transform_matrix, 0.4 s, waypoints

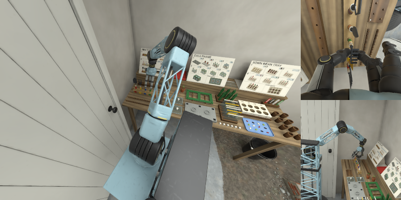R 362 -636 182, 0 13 -99, -20 97 13, 0, tips 0 -13 175, 30 99 175, 0 9 178, -30 95 176. Base. Head -63 49. Camera -25 133 873, 30 -59 -75, -89 -45 0
matrix: -0.980 -0.201 -0.003 0.362 -0.200 0.971 0.128 -0.636 -0.022 0.126 -0.992 0.182; gripper: 0.000; thumb: 0.000 -0.013 0.175; index: 0.030 0.099 0.175; middle: 0.000 0.009 0.178; ring: -0.030 0.095 0.176
base: 0.000 0.000 0.000
head: -1.100 0.851

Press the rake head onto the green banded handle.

matrix: -0.980 -0.201 -0.004 0.362 -0.200 0.971 0.128 -0.636 -0.022 0.126 -0.992 0.178; thumb: 0.000 -0.006 0.172; middle: 0.000 -0.003 0.172
head: -1.098 0.851
